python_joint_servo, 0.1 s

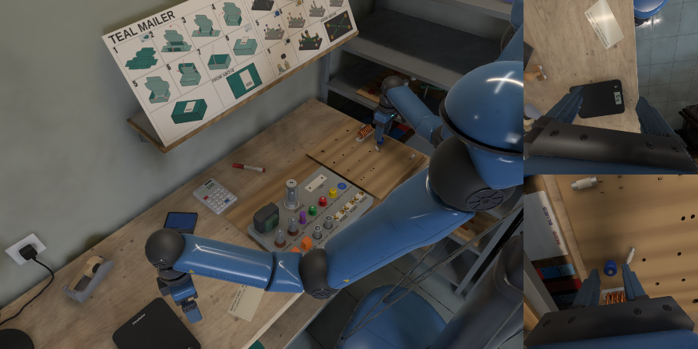R joints 37 11 83 0 -93 -28, 416 -472 888, 0 0 -100, 17 99 0, 40. L joints 34 27 86 0 -114 26, 501 495 1046, 0 0 -100, -86 50 0, 94. Torso joints 816. Base. Camera 85 670 1880, 44 -52 -73, -80 -59 -7
right.servo_j([0.653, 0.186, 1.441, 0.000, -1.628, -0.485])
right.gripper.move(0.040)
left.servo_j([0.585, 0.479, 1.506, -0.002, -1.988, 0.458])
left.gripper.move(0.094)
torso.move(0.816)
base.move(0.000, 0.000, 0.000)

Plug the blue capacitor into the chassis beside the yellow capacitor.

right.servo_j([0.653, 0.190, 1.401, 0.000, -1.592, -0.484])
right.gripper.move(0.033)
